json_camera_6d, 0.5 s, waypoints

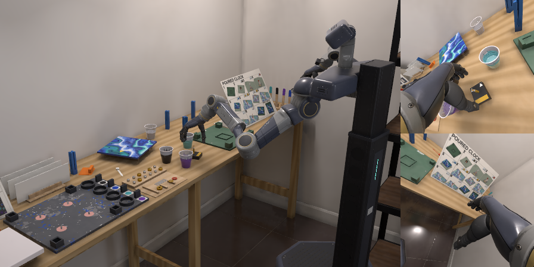R 597 -249 2486, 0 93 36, -69 -26 67, 96, tips 15 -12 123, 21 106 124, 4 106 125, -13 107 122, -28 104 102. L -30 30 2241, 0 93 36, 95 12 -29, 81, tips 15 1 125, 21 -95 125, 4 -95 125, -12 -96 122, -28 -97 106. Base. Camera 934, 0 -93 -36
{"right": {"position": [0.597, -0.249, 2.486], "rotation": [-0.722, 0.251, -0.645, -0.692, -0.262, 0.673], "gripper": 0.096, "thumb": [0.015, -0.012, 0.123], "index": [0.021, 0.106, 0.124], "middle": [0.004, 0.106, 0.125], "ring": [-0.013, 0.107, 0.122], "little": [-0.028, 0.104, 0.102]}, "left": {"position": [-0.030, 0.030, 2.241], "rotation": [0.316, -0.338, 0.886, 0.949, 0.116, -0.295], "gripper": 0.081, "thumb": [0.015, 0.001, 0.125], "index": [0.021, -0.095, 0.125], "middle": [0.004, -0.095, 0.125], "ring": [-0.012, -0.096, 0.122], "little": [-0.028, -0.097, 0.106]}, "base": [0.000, 0.000, 0.000]}

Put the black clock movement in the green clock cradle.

{"right": {"position": [0.597, -0.249, 2.486], "rotation": [-0.722, 0.251, -0.645, -0.692, -0.262, 0.672], "gripper": 0.096, "thumb": [0.015, -0.012, 0.123], "index": [0.021, 0.106, 0.124], "middle": [0.004, 0.106, 0.125], "ring": [-0.013, 0.107, 0.122], "little": [-0.028, 0.104, 0.102]}, "left": {"position": [-0.027, 0.095, 2.268], "rotation": [0.296, -0.351, 0.888, 0.955, 0.108, -0.276], "gripper": 0.081, "thumb": [0.015, 0.002, 0.124], "index": [0.021, -0.095, 0.125], "middle": [0.004, -0.095, 0.125], "ring": [-0.013, -0.096, 0.122], "little": [-0.028, -0.097, 0.106]}, "base": [0.000, 0.000, 0.000]}
